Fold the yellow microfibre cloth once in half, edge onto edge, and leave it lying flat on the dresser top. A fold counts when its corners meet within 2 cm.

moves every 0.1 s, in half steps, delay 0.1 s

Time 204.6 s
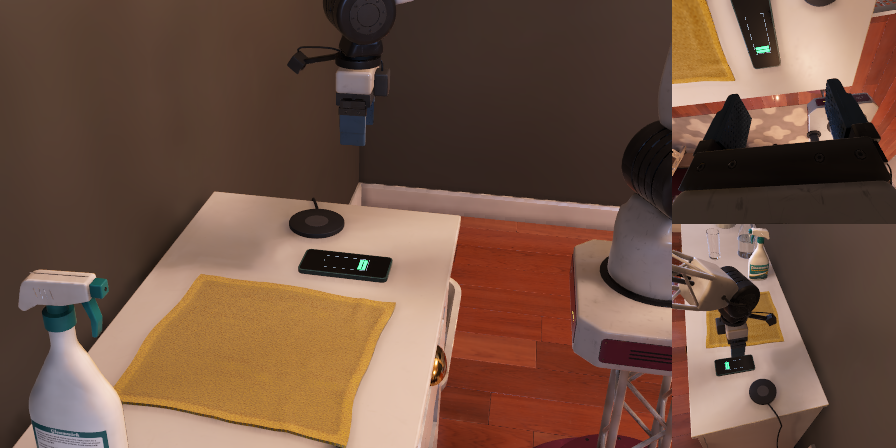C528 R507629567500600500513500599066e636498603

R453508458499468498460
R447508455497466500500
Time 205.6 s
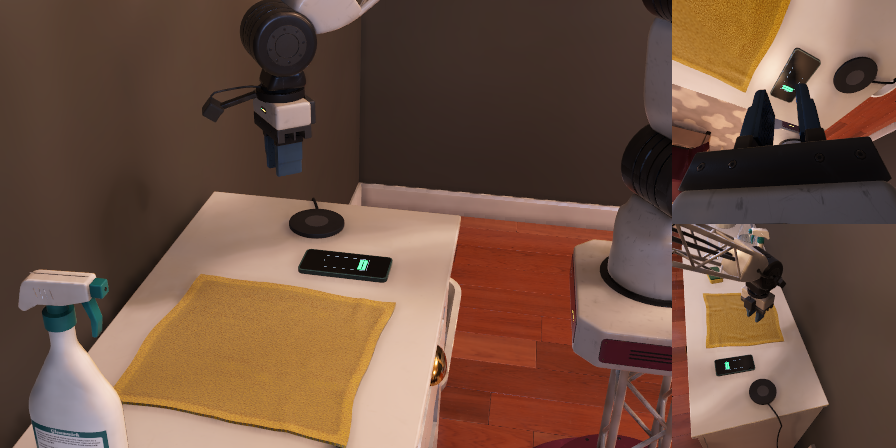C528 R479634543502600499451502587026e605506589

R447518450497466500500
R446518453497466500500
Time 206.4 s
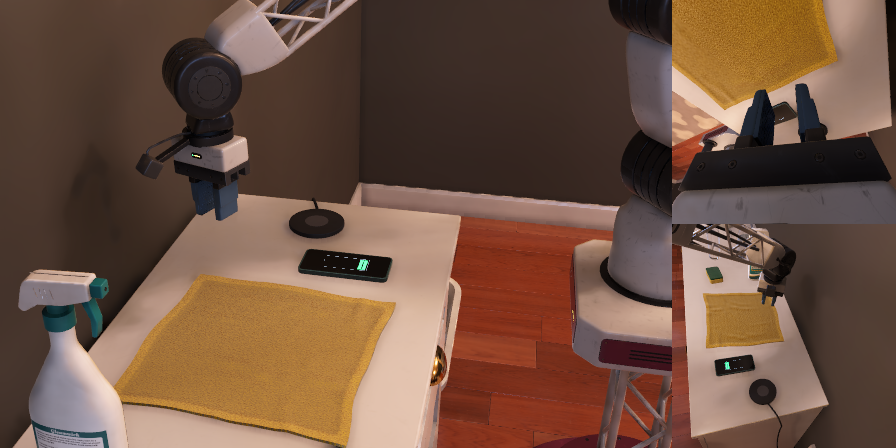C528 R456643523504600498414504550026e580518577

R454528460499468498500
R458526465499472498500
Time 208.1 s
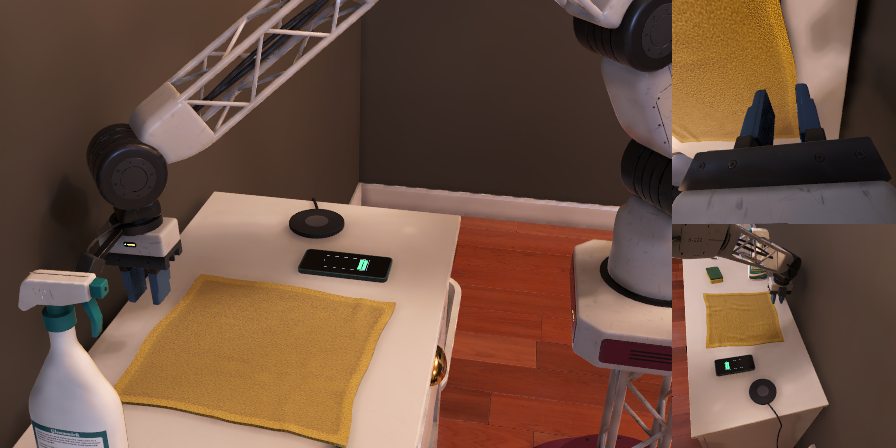C528 R434668505506600499403506525026e554541561

R491544492
R496534495
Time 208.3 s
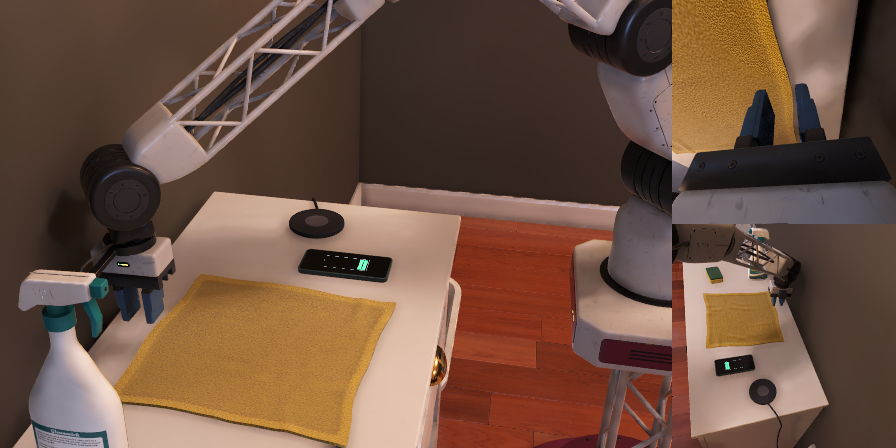C528 R433674503505600499403506525026e551543560

R499516498
R500506500
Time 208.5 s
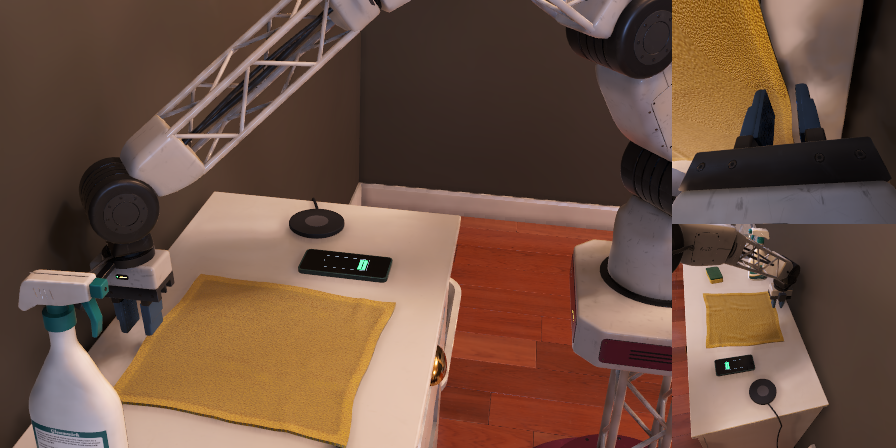C528 R432677503505600499403505525026e550544559

hold
hold
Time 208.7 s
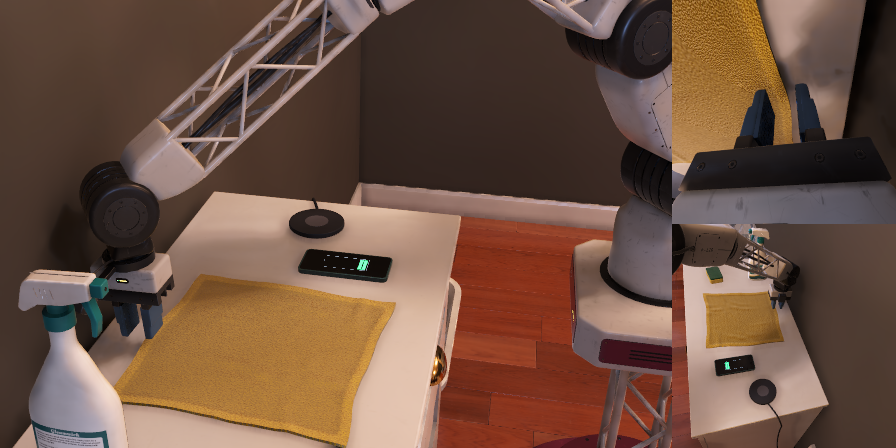C528 R432677503505600499403505525026e550544559

R500512500
R500522500
R501526502
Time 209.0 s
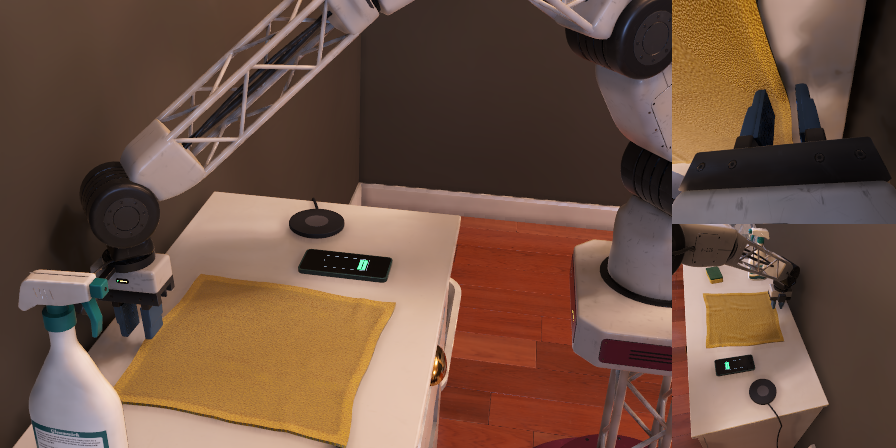C528 R432679503505600499403505525026e550545559

R501522502
R500518500
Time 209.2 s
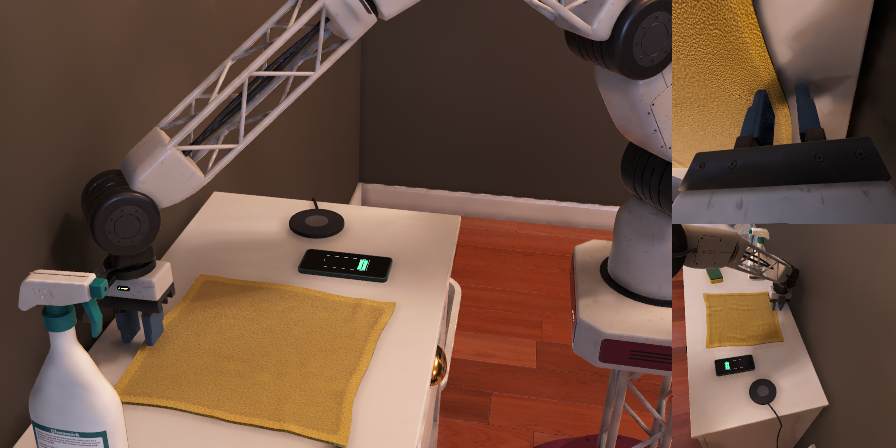C528 R433681503505600499403505525026e549546559

R500512500
R500508500
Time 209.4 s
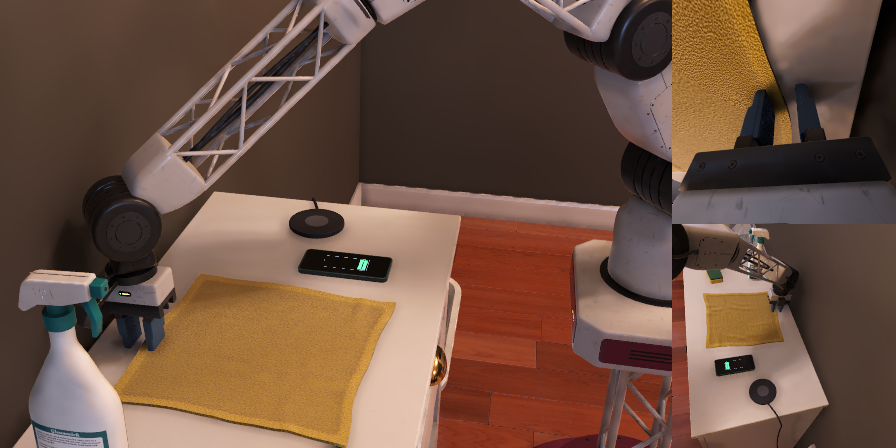C528 R432682503505600499403505525026e549547558

R500508500
hold
hold
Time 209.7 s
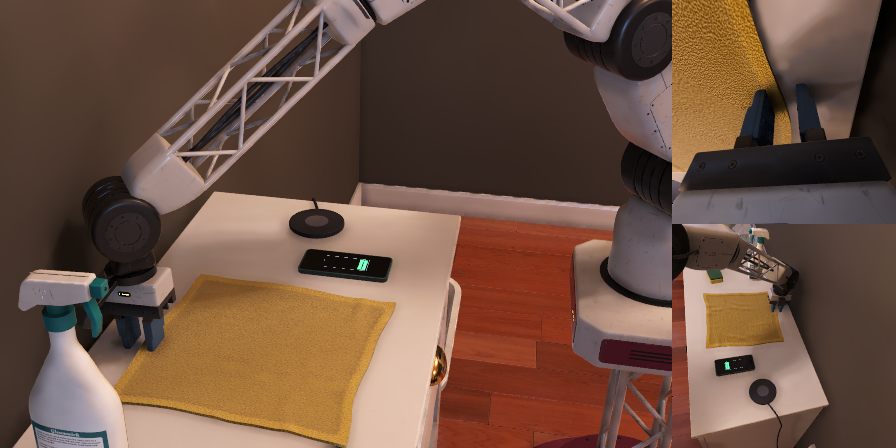C528 R432682503506600499403506525026e548547558

R500508500500500500474
hold
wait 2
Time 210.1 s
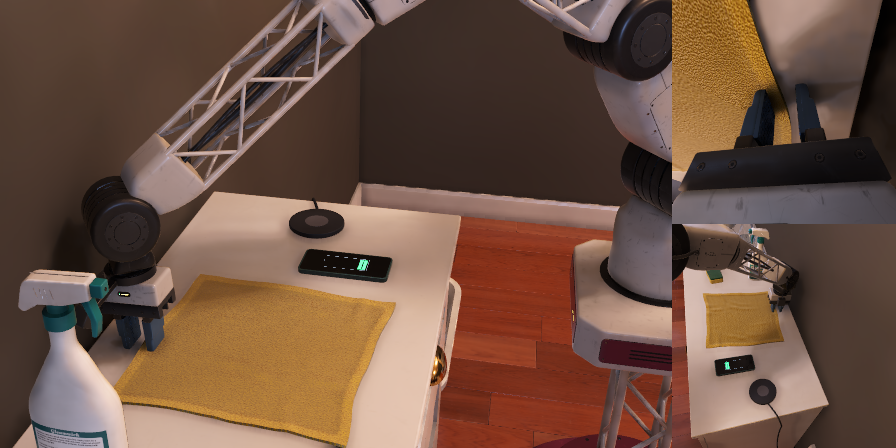C528 R433682503506600498403506525013e548547558

hold
hold
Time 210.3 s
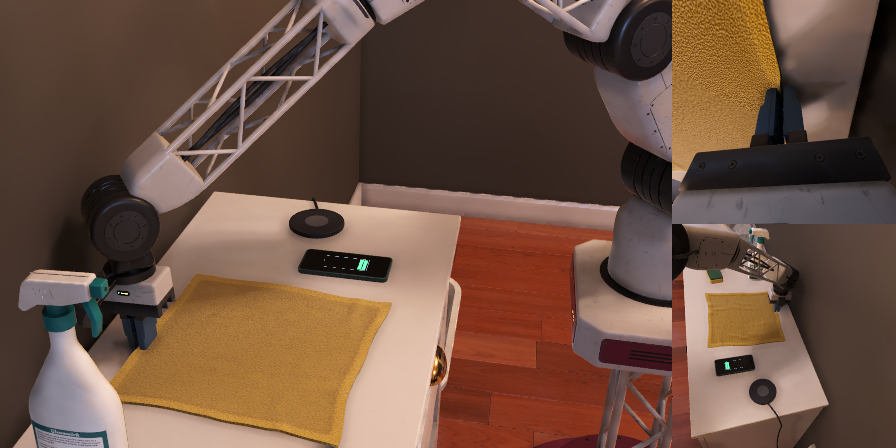C528 R432682503506600498403506525005e549547559

hold
hold
R503500500505500516500
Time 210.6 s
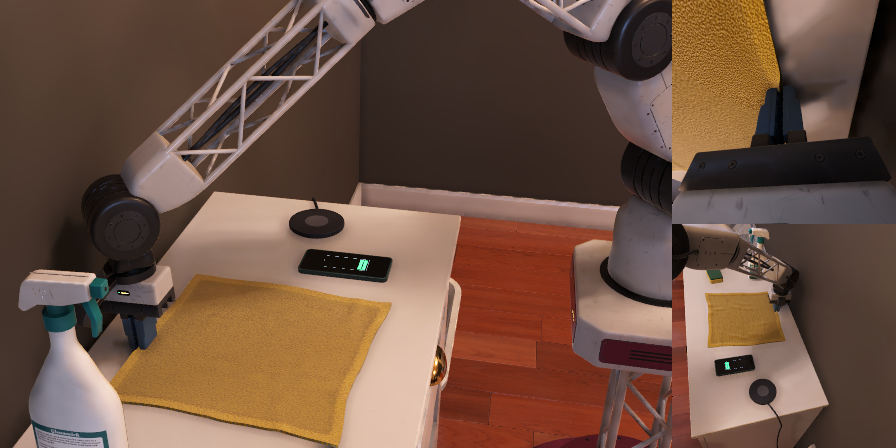C528 R432682503505600498403506525005e549547559

R506488501507500532500
R509484498509500541500
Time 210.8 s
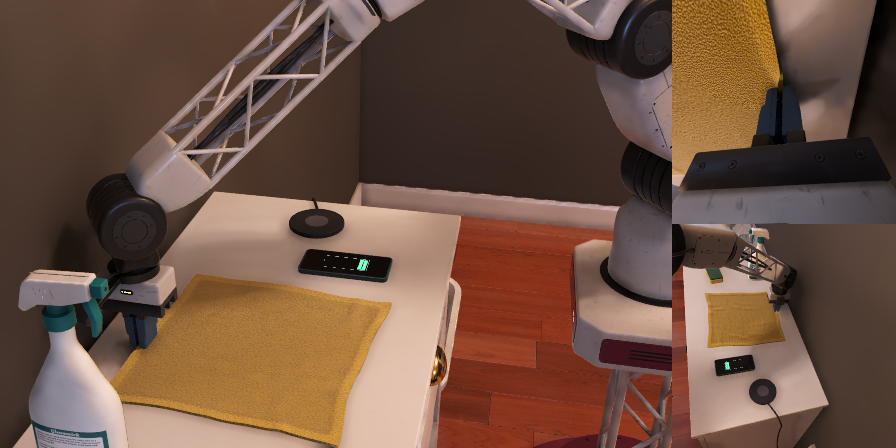C528 R433681503495600501403495525003e553543559

R515484496511500540500
R521482494511500540500
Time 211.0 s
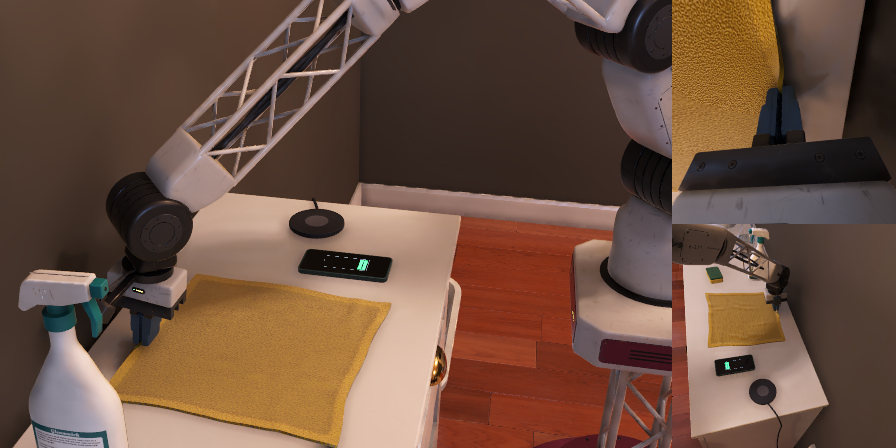C528 R434679503480598505405480525003e558540558

R528484494511500540500
R537490492511500540500
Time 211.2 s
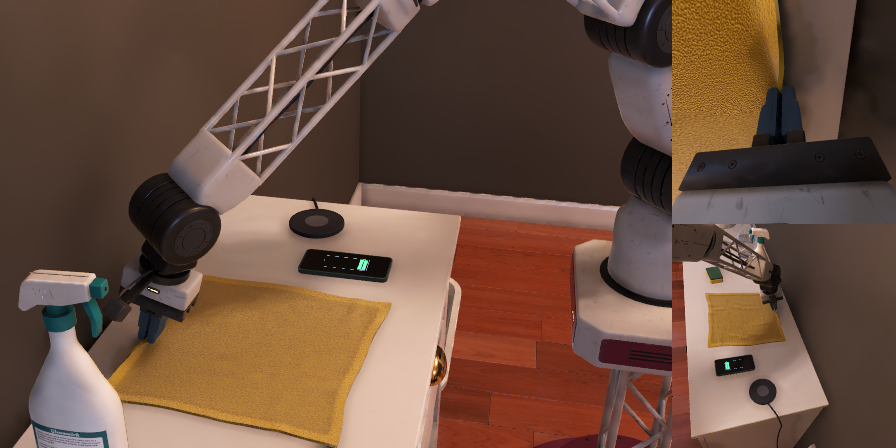C528 R436678502470595508408469524003e561538558

R543494490508500537500
R552498485506500528500
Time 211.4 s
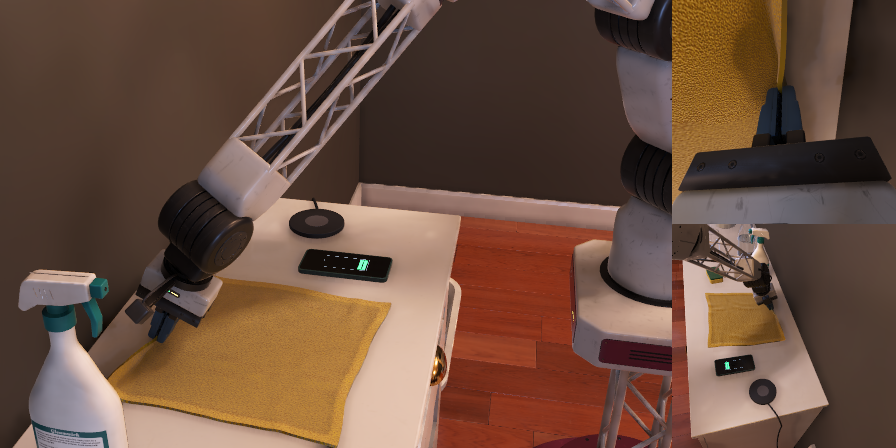C528 R441677501454588512415453522003e569535557

R561498484503500518500
R571498481
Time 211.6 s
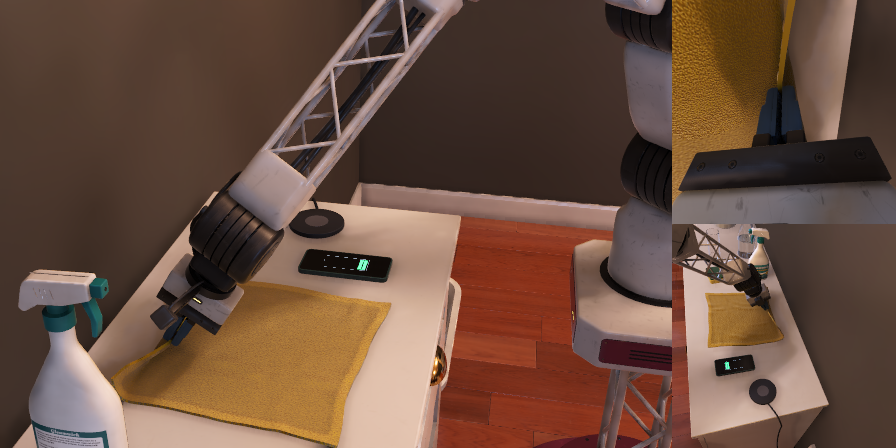C528 R448677499448584513418447521003e574533556

R580498479500500500500
R584498475500500493500
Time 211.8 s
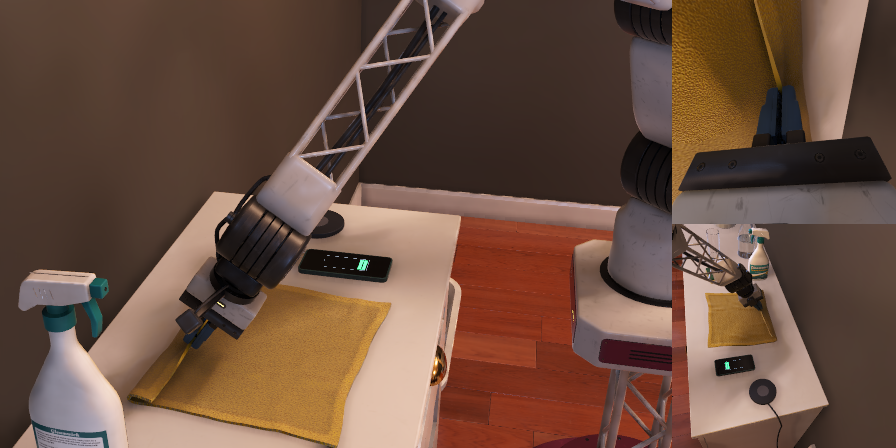C528 R456677497448584513419446521003e579531556

R584494475498500491500
R586492477
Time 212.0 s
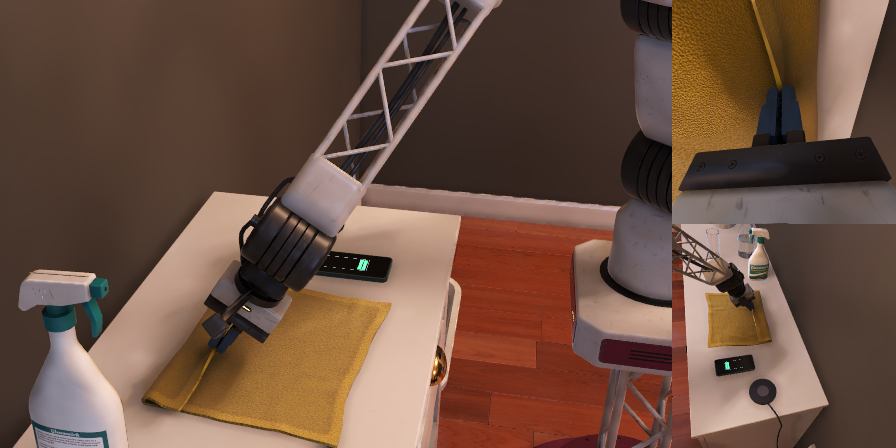C528 R465676494450586513417449522003e584528556

R588488477500500500500e550472499
R587486476502500503500
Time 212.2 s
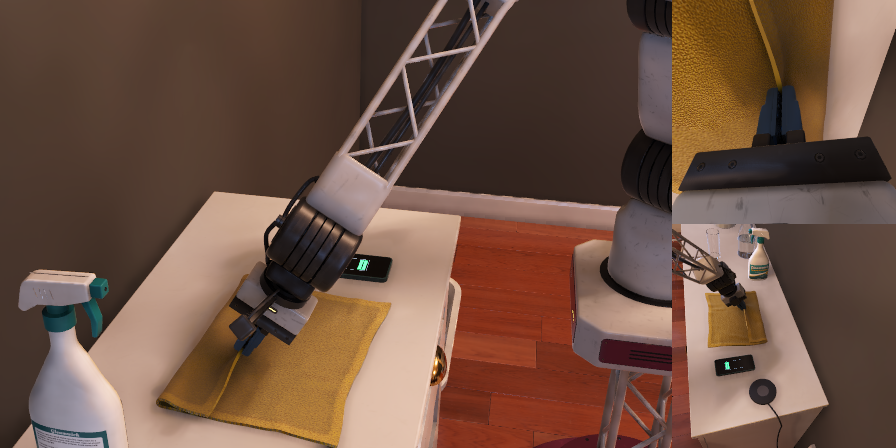C528 R474675491450586513417449522003e590526556

R587486476501500504500
R587486476501500504500
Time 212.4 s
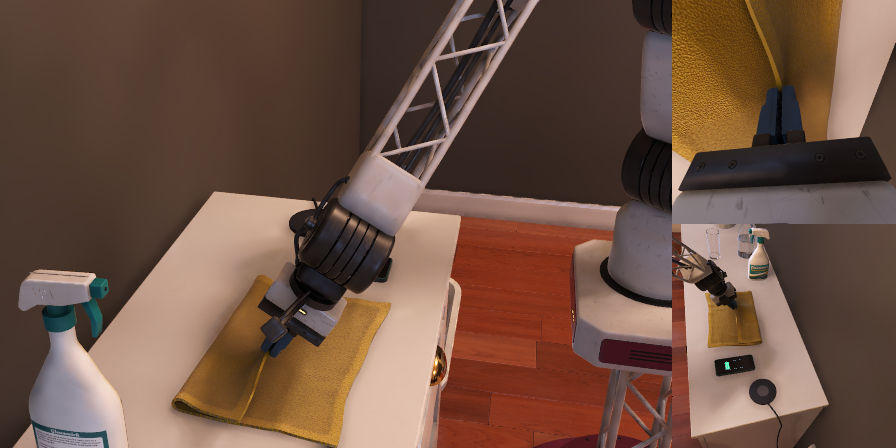C528 R484673488449585513418447521003e595523556

R586484477502500506500
R581488478503500508500
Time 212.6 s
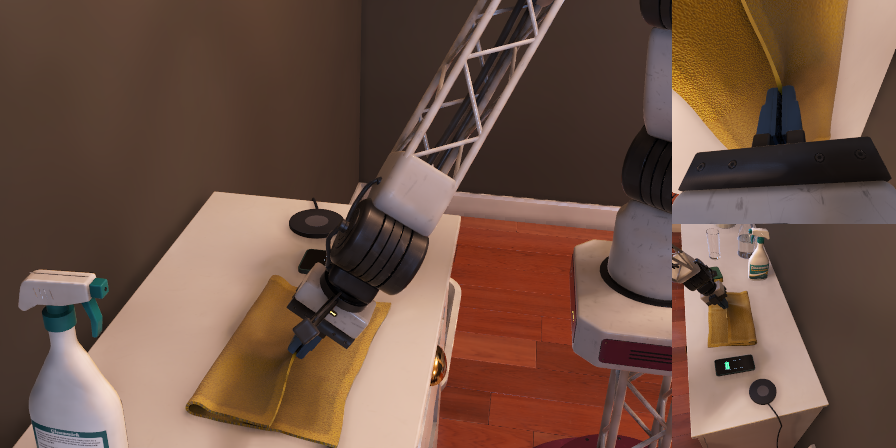C528 R493672486447584514419446521003e601521556

R575492480500500507500
R565496483502500506500
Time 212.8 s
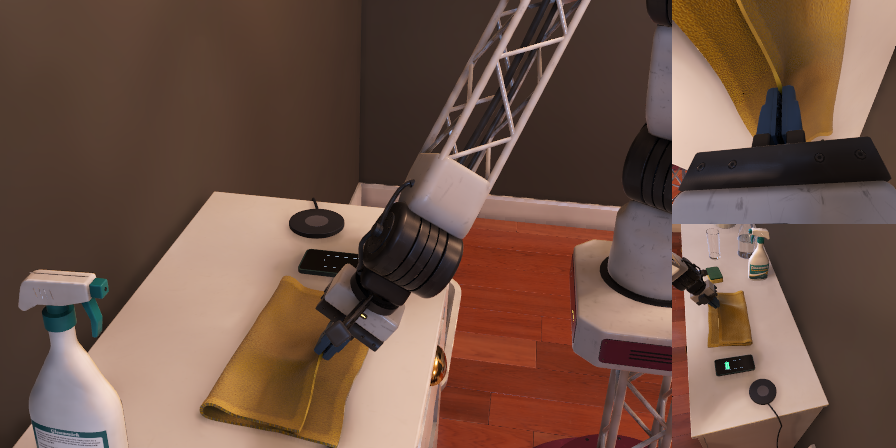C528 R501671483445582514420443521003e606520556

R552500485501500504500
R537512492
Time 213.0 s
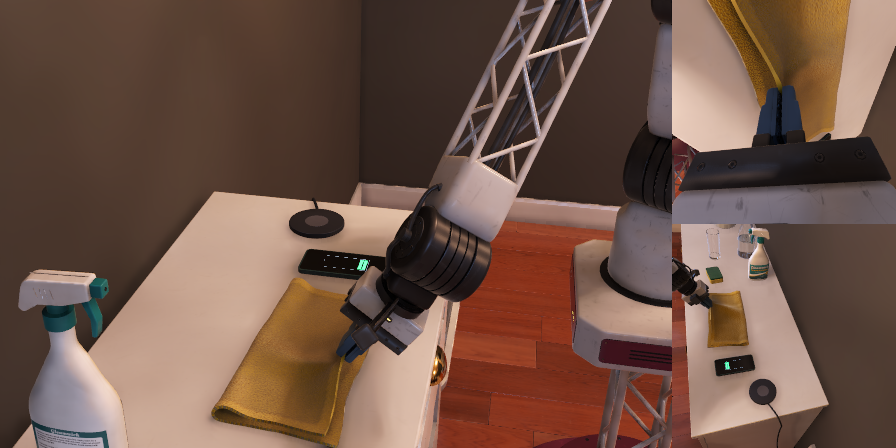C528 R507671482444581515421442520003e609520556

R525522496
R515528496
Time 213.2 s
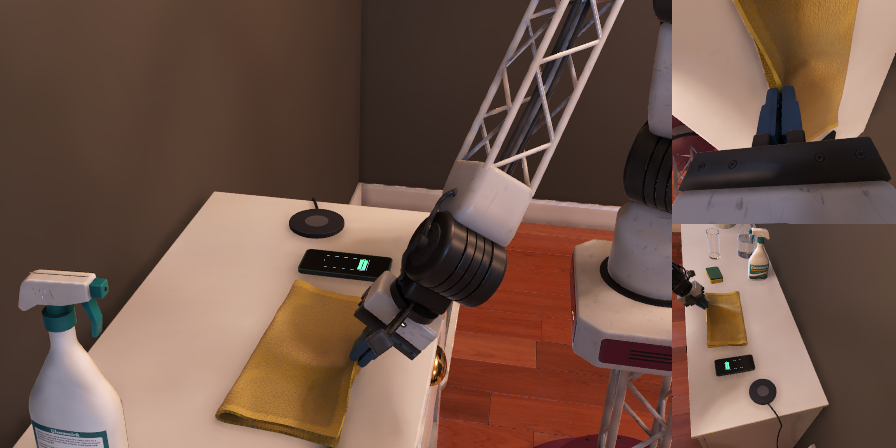C528 R510673481443581515421442521003e610520556

R509530495
R506530498
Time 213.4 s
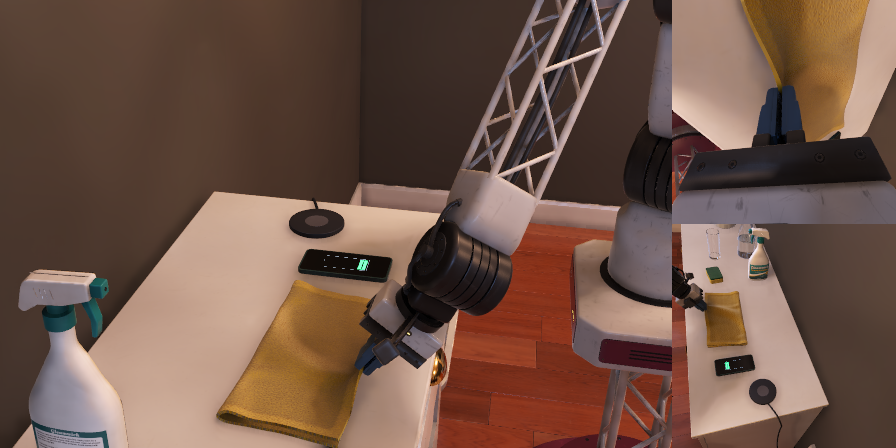C528 R511676481444581515421442521003e609521554

R503526500
hold
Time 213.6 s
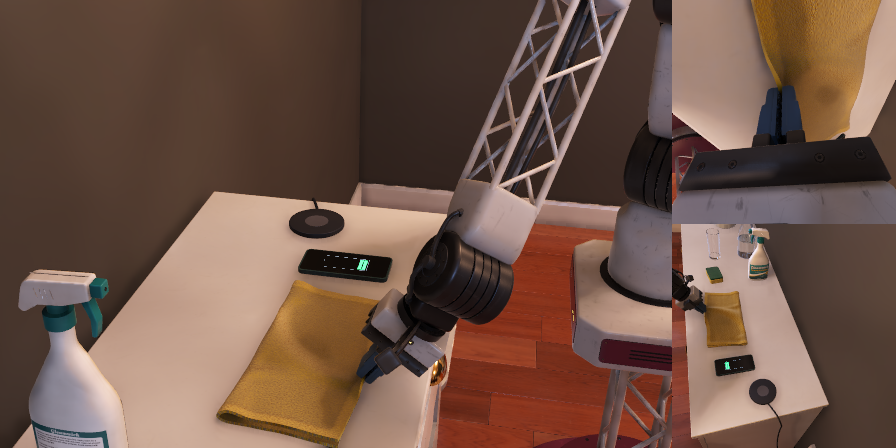C528 R511679481444581515421442521003e608523553

R500504500
hold
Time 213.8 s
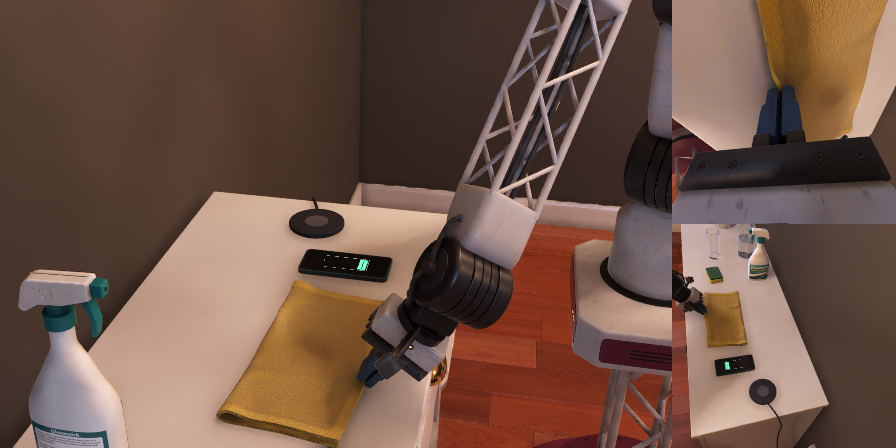C528 R511679481444581514421442521003e608523553

R500502500501500502500
hold
R500500500
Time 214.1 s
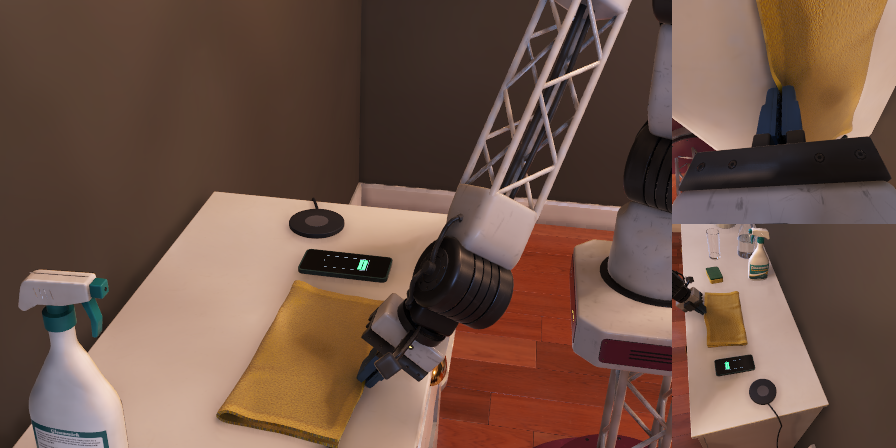C528 R511680481443581515422441520003e608523552

hold
R500500500500500500513
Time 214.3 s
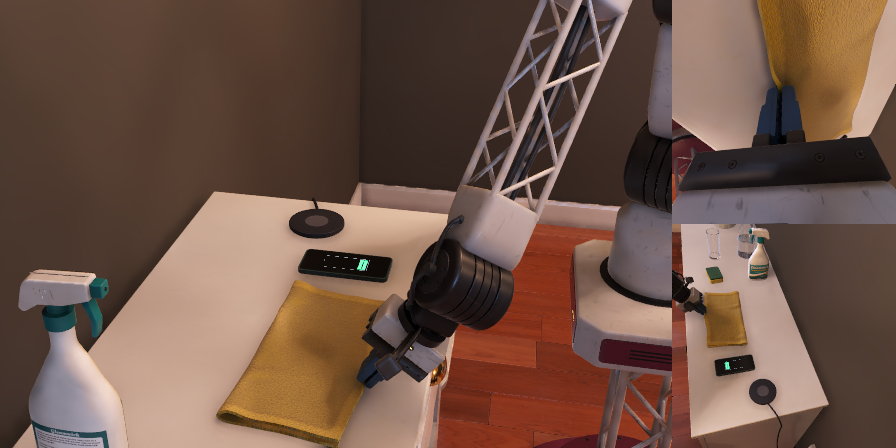C528 R511679481443581515422441520003e608523552

R500500500
hold
hold
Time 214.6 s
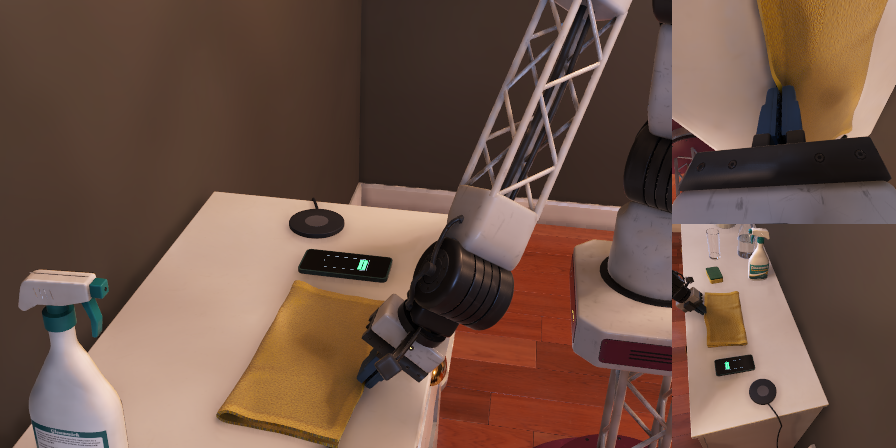C528 R511679481443581515422441520015e608523552

hold
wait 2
Re505506506
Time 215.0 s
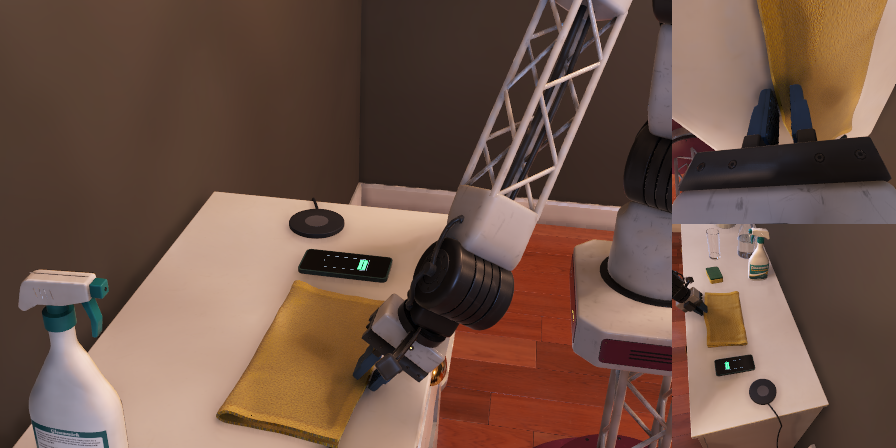C528 R511679481443581515422441520016e608523552

Re510514513
Re512518516
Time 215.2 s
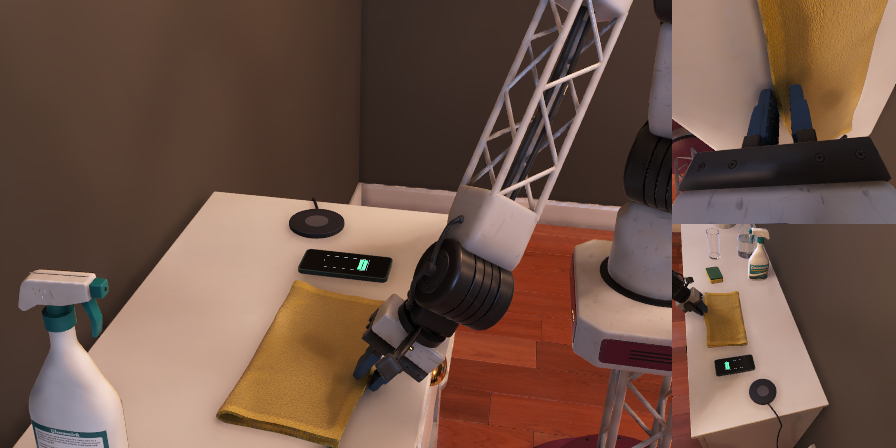C528 R511679481443581515422441520016e609524554

Re512518516
Re512518516
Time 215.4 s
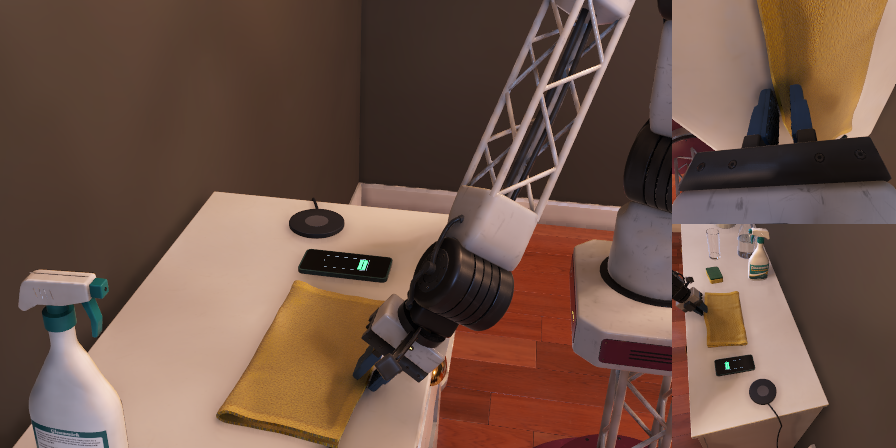C528 R511679481443581515422441520016e611526555

Re512518516
Re513520517
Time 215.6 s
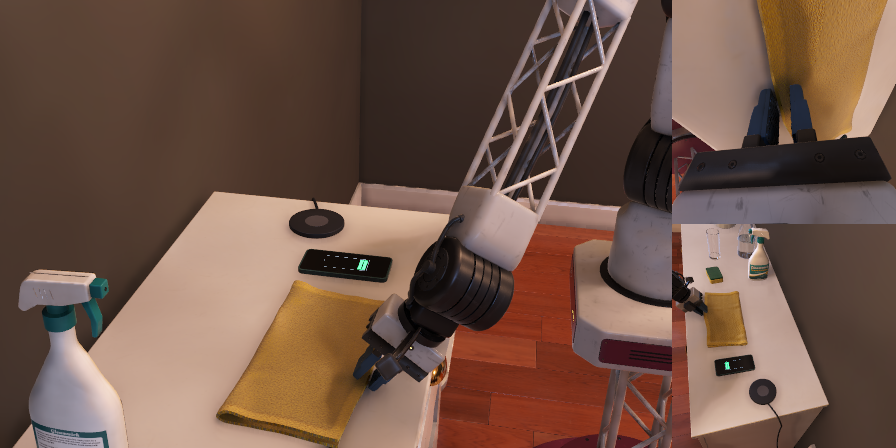C528 R511679481443581515422441520016e612528557

Re513520517
Re513522517
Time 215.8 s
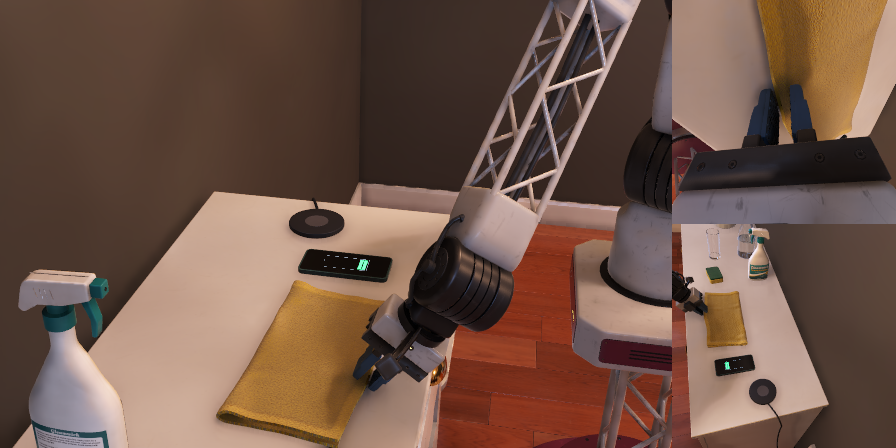C528 R511679481443581515422441520016e613531558

Re513522517
Re513522517
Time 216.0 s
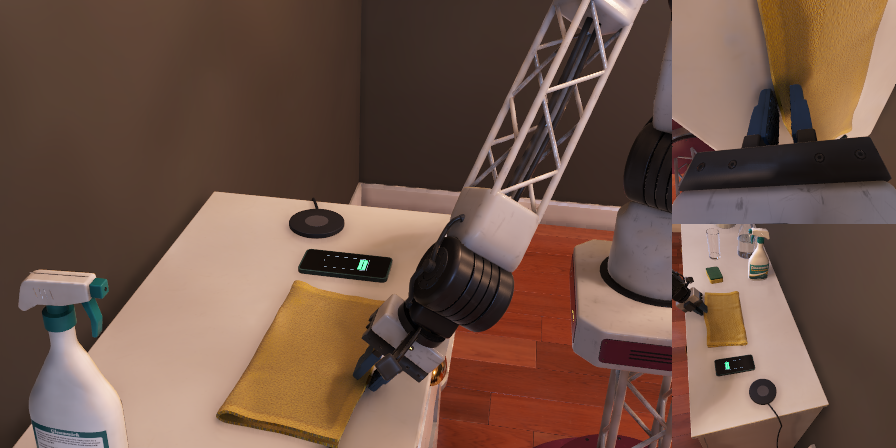C528 R511679481443581515422441520016e615533560

Re513522517
Re513524517
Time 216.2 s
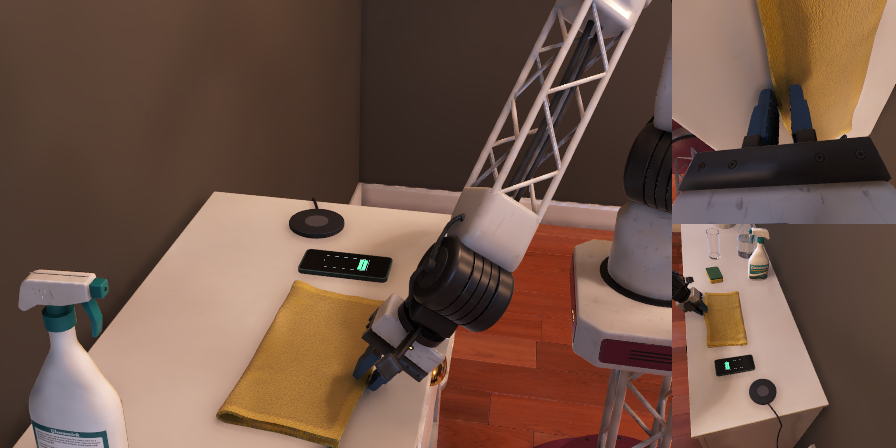C528 R511679481443581515422441520016e616536562

R504496499
R510490497e514504512
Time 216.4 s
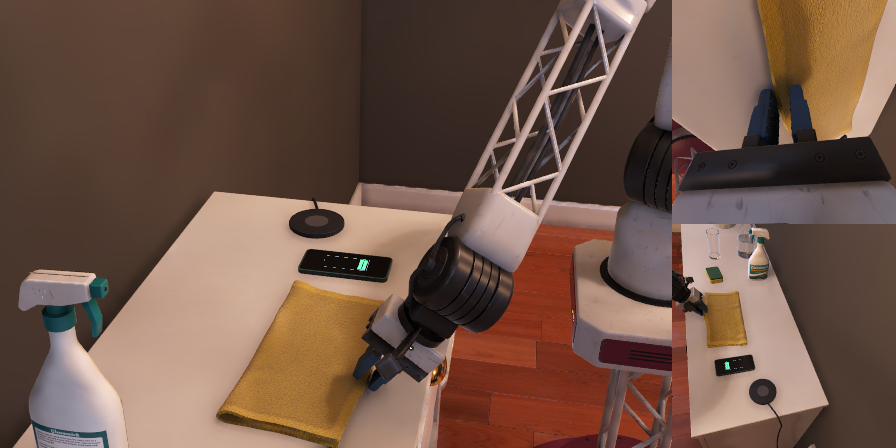C528 R511679481443581515422441520016e618537563

R516482495
R520472493
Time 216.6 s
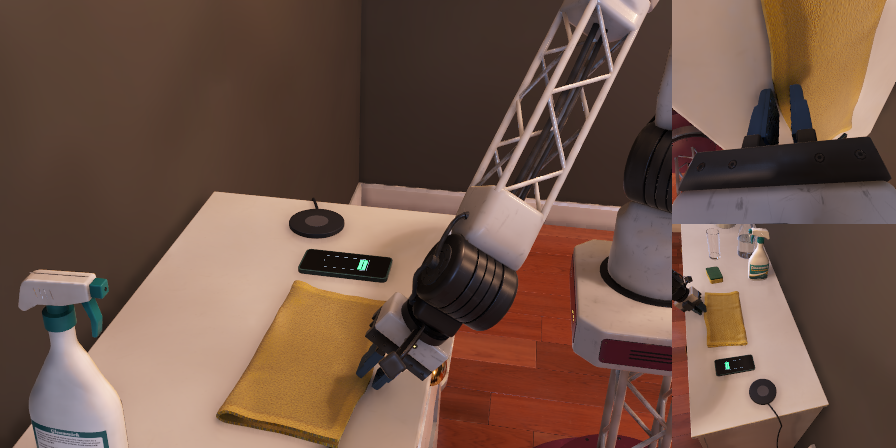C528 R513678480443581515422441520016e619537564

R521456484
R516438472
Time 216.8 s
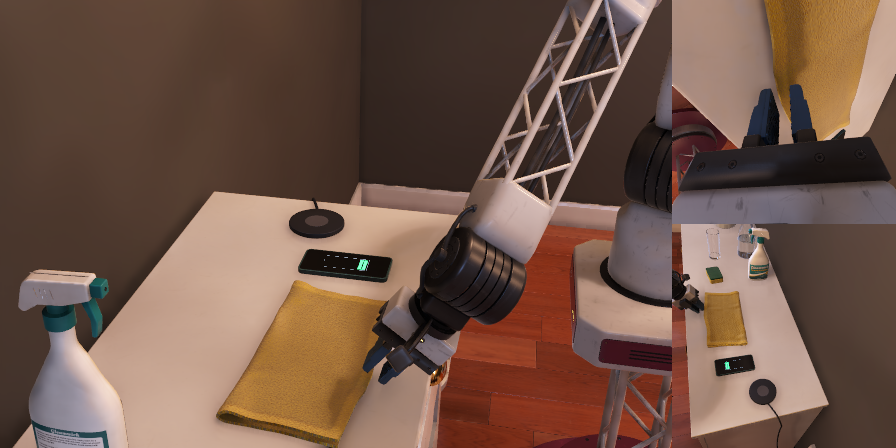C528 R515673479443581515422441520016e621535565

R510426464
R504420459
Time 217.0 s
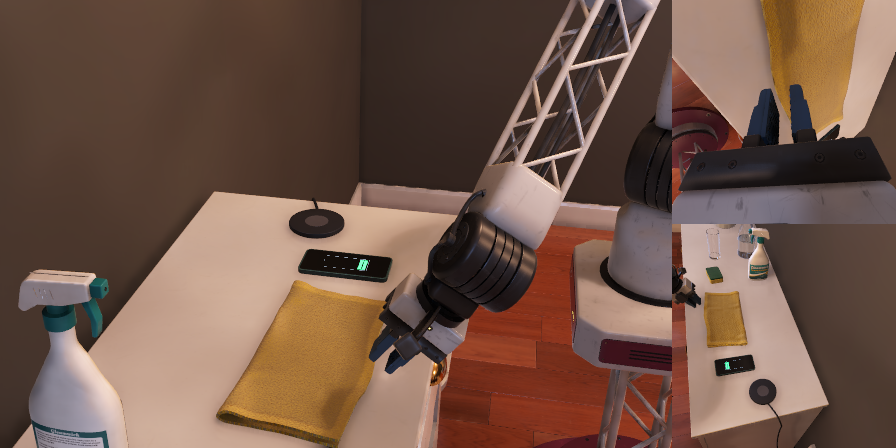C528 R516667476443581515422441520016e622534566

R499424463
R496436468e509490505
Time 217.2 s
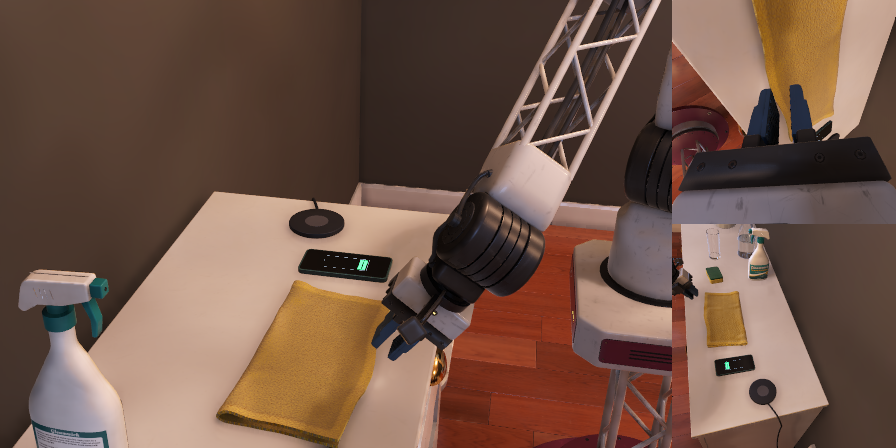C528 R516657471443581515422441520016e624530566

R497458480e509502508
R500480490
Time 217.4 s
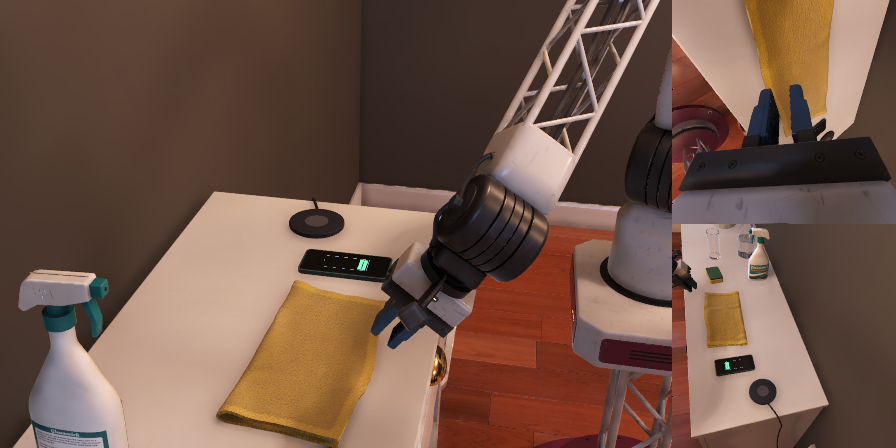C528 R516652468443581515422441520016e625530567

hold
R500500500
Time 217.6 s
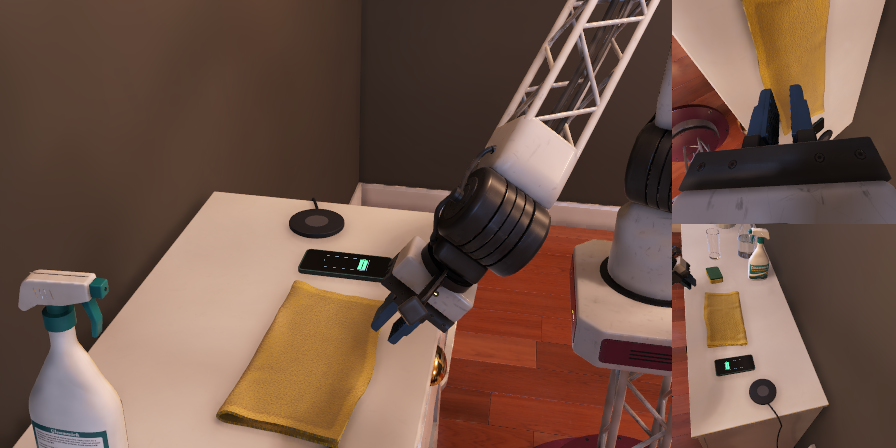C528 R516651468443581515422441520016e625530567

hold
hold
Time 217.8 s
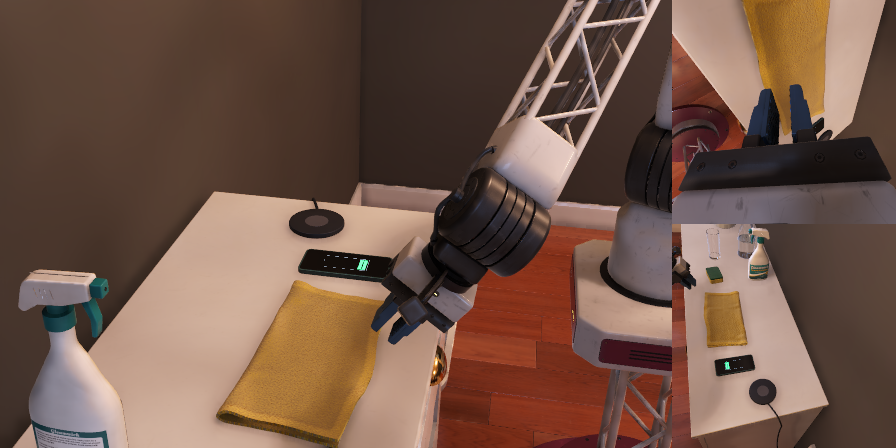C528 R516651468443581515422441520016e625530567

hold
hold
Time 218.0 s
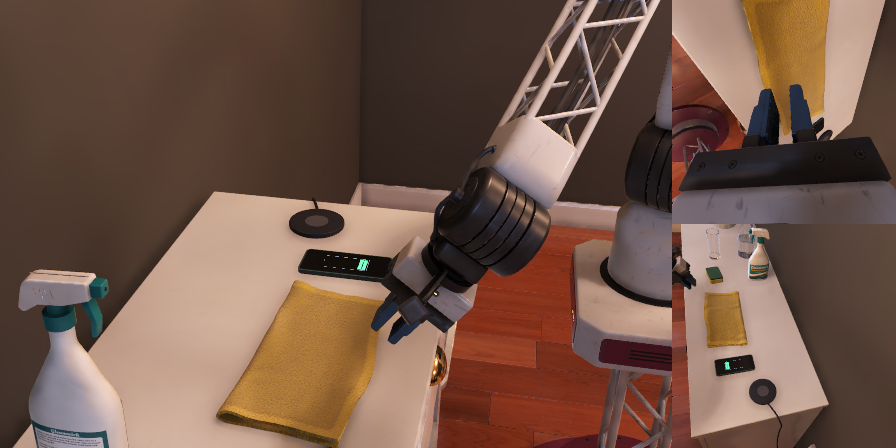C528 R516651468443581515422441520016e625530567

hold
hold
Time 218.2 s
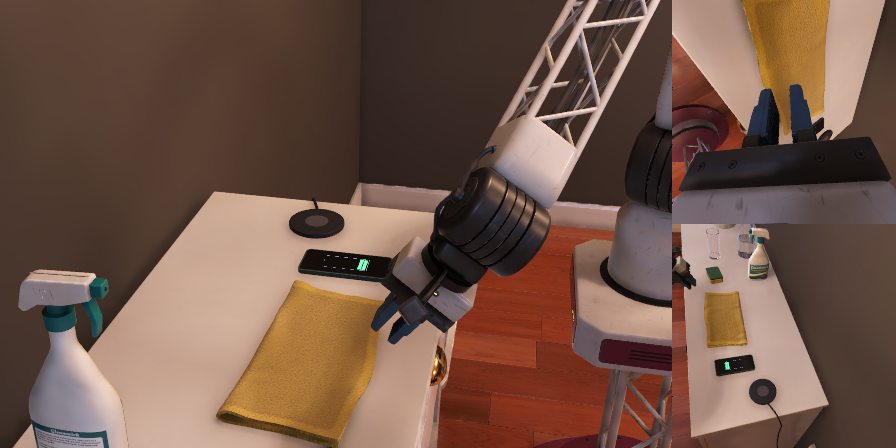C528 R516651468443581515422441520016e625530567

hold
hold
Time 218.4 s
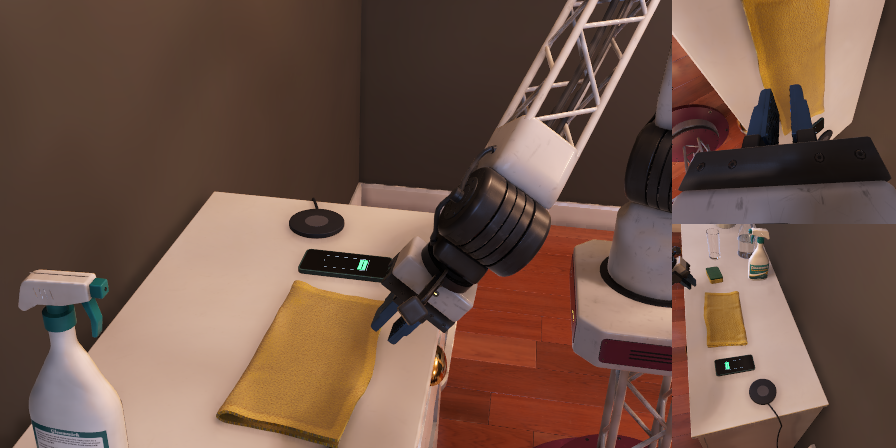C528 R516651468443581515422441520016e625530567

done
